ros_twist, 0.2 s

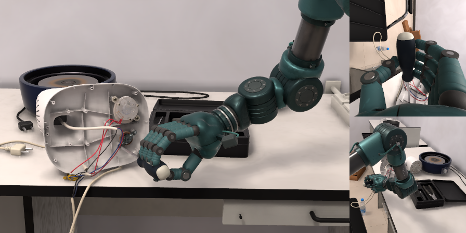R 382 428 84, -43 82 -39, -3 42 91, 24, tips 0 -24 145, 35 18 146, 12 19 146, -12 18 146, -35 16 146. Camera -571 403 510, 94 -1 -33, 0 -100 2

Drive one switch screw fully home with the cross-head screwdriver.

twist: {linear: {x: -0.003, y: 0.004, z: 0.005}, angular: {x: -0.58, y: -0.25, z: 0.10}}
gripper: {position: 0.009}
thumb: {thumb_x: 0.000, thumb_y: 0.000, thumb_z: 0.000}
index: {index_x: 0.000, index_y: 0.000, index_z: 0.000}
middle: {middle_x: 0.000, middle_y: 0.000, middle_z: 0.000}
ring: {ring_x: 0.000, ring_y: 0.000, ring_z: 0.000}
little: {little_x: 0.000, little_y: 0.000, little_z: 0.000}
